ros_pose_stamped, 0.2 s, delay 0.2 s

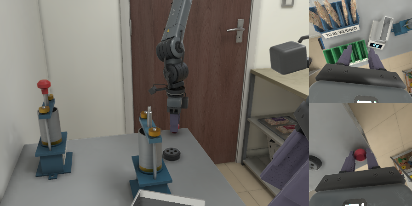R 307 -357 27, 0 0 -100, -38 -92 0, 35. L 392 370 284, 41 -19 -89, -42 -91 0, 50. Camera 588 614 496, -19 -92 -35, -98 21 -1
right_pose: {position: {x: 0.3068, y: -0.3566, z: 0.0268}, orientation: {x: 0.981, y: -0.196, z: 0.000, w: 0.000}}
right_gripper: {position: 0.0350}
left_pose: {position: {x: 0.3924, y: 0.3698, z: 0.2839}, orientation: {x: 0.951, y: -0.206, z: 0.227, w: 0.051}}
left_gripper: {position: 0.0503}

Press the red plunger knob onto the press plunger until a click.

right_pose: {position: {x: 0.3072, y: -0.3562, z: 0.0330}, orientation: {x: 0.981, y: -0.196, z: 0.000, w: 0.000}}
right_gripper: {position: 0.0000}
left_pose: {position: {x: 0.3923, y: 0.3700, z: 0.2842}, orientation: {x: 0.951, y: -0.206, z: 0.227, w: 0.051}}
